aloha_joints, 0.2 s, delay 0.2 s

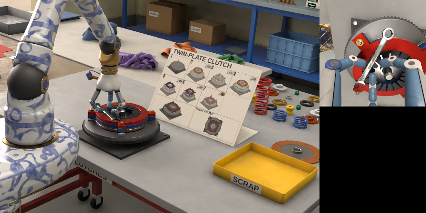R joints -26 31 -16 117 14 35 22, 455 91 107, -1 0 -100, 93 -37 -1, 34, tips 0 -25 132, 22 13 133, -22 12 133. Torso joints 594. Base. Camera -721 -1141 822, 71 60 -37, 66 -75 6
[-0.448, 0.536, -0.271, 2.038, 0.253, 0.608, 0.386, 0.24, 0.000, -0.025, 0.132, 0.022, 0.013, 0.133, -0.022, 0.012, 0.133, 0.594, 0.000, 0.000, 0.000]

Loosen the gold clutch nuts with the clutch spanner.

[-0.434, 0.557, -0.248, 2.020, 0.241, 0.602, 0.331, 0.25, 0.000, -0.025, 0.133, 0.022, 0.013, 0.133, -0.022, 0.013, 0.133, 0.594, 0.000, 0.000, 0.000]
